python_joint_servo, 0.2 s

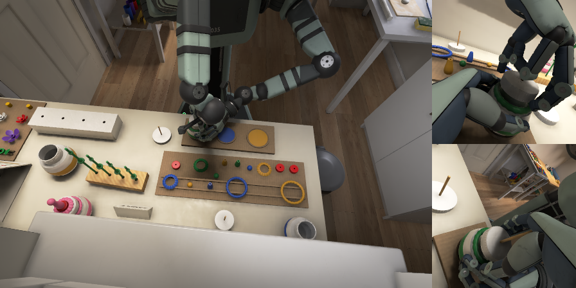R joints 132 -17 -10 96 -44 -70 -150, 394 -157 841, 0 -1 -100, -99 -11 0, 62, tips 13 2 104, 20 77 105, 5 77 105, -9 34 55. L joints 72 21 60 111 -28 30 -36, 392 -158 802, -16 -94 -30, -99 17 0, 66, tips 13 -1 105, 18 -78 107, 4 -80 105, -10 -79 102. Torso joints 622. Base. Camera 820 -210 1478, -45 13 -88, 23 97 2
right.servo_j([2.312, -0.291, -0.182, 1.681, -0.769, -1.217, -2.622])
right.gripper.move(0.062)
right.move_thumb(0.013, 0.002, 0.104)
right.move_index(0.020, 0.077, 0.105)
right.move_middle(0.005, 0.077, 0.105)
right.move_ring(-0.009, 0.034, 0.055)
left.servo_j([1.257, 0.358, 1.055, 1.937, -0.492, 0.520, -0.629])
left.gripper.move(0.066)
left.move_thumb(0.013, -0.001, 0.105)
left.move_index(0.018, -0.078, 0.107)
left.move_middle(0.004, -0.080, 0.105)
left.move_ring(-0.010, -0.079, 0.102)
torso.move(0.622)
base.move(0.000, 0.000, 0.000)

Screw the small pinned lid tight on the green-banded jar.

right.servo_j([2.311, -0.292, -0.183, 1.681, -0.768, -1.218, -2.622])
right.move_thumb(0.012, 0.002, 0.104)
right.move_middle(0.005, 0.076, 0.105)
left.servo_j([1.257, 0.359, 1.054, 1.936, -0.493, 0.517, -0.631])
left.gripper.move(0.051)
left.move_thumb(0.012, -0.047, 0.096)
left.move_index(0.017, -0.059, 0.108)
left.move_middle(0.003, -0.063, 0.104)
left.move_ring(-0.009, -0.070, 0.102)
base.move(0.000, 0.000, 0.001)
